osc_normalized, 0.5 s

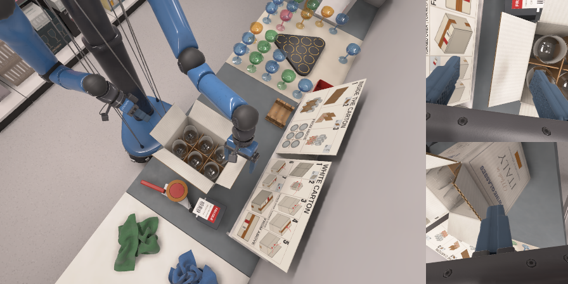R 382 -40 306, 51 40 -76, -81 -7 -58, 0. L 768 149 376, 36 -14 -92, -90 -32 -30, 94. Base. Camera 814 -75 1105, -22 24 -94, 58 81 7

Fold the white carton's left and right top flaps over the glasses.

[0.000, 0.000, 0.000, 0.000, 0.000, 0.000, 1.00, -0.009, -0.018, -0.237, 0.000, 0.000, 0.000, -0.99, 0.000, 0.000, 0.000]
